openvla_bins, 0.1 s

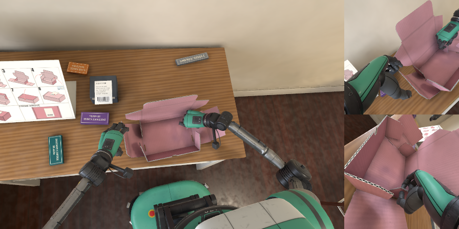R 71 42 1132, -16 5 99, -98 -8 -16, 0, tips 17 37 105, 19 52 106, 7 46 60, -10 43 56, -22 42 51. L -189 102 926, 9 12 99, -18 98 -10, 74, tips 15 -2 124, 21 -92 125, 4 -91 125, -13 -92 122, -27 -93 108. Base. Camera 1105, 13 -32 -94

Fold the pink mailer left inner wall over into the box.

128 128 128 128 128 128 0 128 128 128 128 128 128 128 128 128 128 128 128 128 128 128 130 134 129 122 129 129 197 128 128 128 128 128 128 128 128 128 128 128 128 128 128 128 128 128 128
